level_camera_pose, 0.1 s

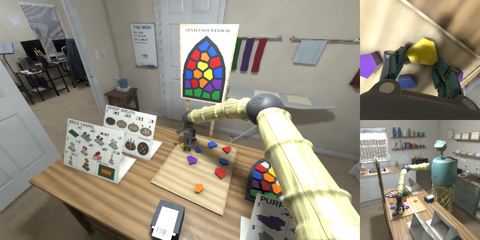R 59 732 784, 0 100 0, 19 0 98, 71. Base. Head 0 33. Camera 1627, 0 55 83, 100 0 0
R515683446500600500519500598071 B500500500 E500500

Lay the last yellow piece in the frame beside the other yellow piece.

R515683446500600500519500598060 E501500
